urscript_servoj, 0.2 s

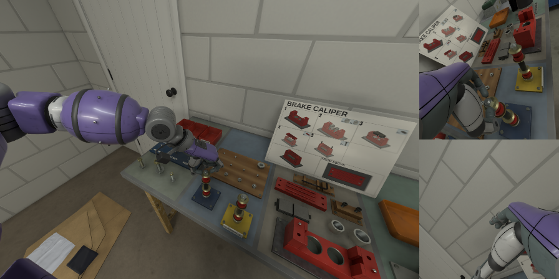R joints 39 50 21 129 -102 52 -103, 459 -226 468, 37 92 -9, 91 -35 21, 96, tips 15 -12 123, 21 106 124, 4 106 125, -13 107 122. L joints 122 63 -115 124 88 -39 -1, 412 135 143, -1 1 -100, -49 87 1, 12, tips 17 -28 107, 17 -66 108, 7 -44 74, -10 -40 66. Torso joints 480. Base. Camera 142 28 522, 74 26 -63, 33 -94 0
servoj([0.6758, 0.8712, 0.3667, 2.2541, -1.7793, 0.9088, -1.7964]) # right
rq_move(0) # right
set_thumb([0.015, -0.012, 0.123]) # right
set_index([0.021, 0.106, 0.124]) # right
set_middle([0.004, 0.106, 0.125]) # right
set_ring([-0.013, 0.107, 0.122]) # right
servoj([2.1260, 1.1006, -2.0002, 2.1608, 1.5305, -0.6829, -0.0182]) # left
rq_move(223) # left
set_thumb([0.017, -0.028, 0.107]) # left
set_index([0.017, -0.066, 0.108]) # left
set_middle([0.007, -0.044, 0.074]) # left
set_ring([-0.010, -0.040, 0.066]) # left
set_torso([0.480])
set_base([0.000, 0.000, 0.0000])

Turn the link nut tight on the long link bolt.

servoj([0.6758, 0.8711, 0.3663, 2.2544, -1.7804, 0.9087, -1.7960]) # right
servoj([2.1099, 1.1138, -1.9872, 2.2796, 1.1241, -0.7719, 0.6094]) # left
set_middle([0.007, -0.044, 0.073]) # left
